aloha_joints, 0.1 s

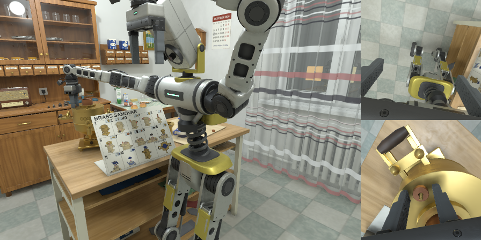R joints 117 80 -103 38 83 -101 -4, 308 -721 272, 1 0 -100, -63 -78 0, 36. L joints 158 33 -112 93 146 -107 58, 307 148 528, 0 0 -100, 0 -100 0, 110. Torso joints 465. Base. Camera 599 652 524, -60 -75 -27, -78 63 -1
[2.762, 0.580, -1.948, 1.625, 2.552, -1.870, 1.004, 1.00, 2.039, 1.399, -1.804, 0.665, 1.442, -1.768, -0.078, 0.32, 0.465, 0.000, 0.000, 0.000]

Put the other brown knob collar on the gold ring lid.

[2.762, 0.580, -1.948, 1.625, 2.552, -1.870, 1.004, 1.00, 2.049, 1.394, -1.800, 0.658, 1.432, -1.778, -0.081, 0.32, 0.465, 0.000, 0.000, 0.000]
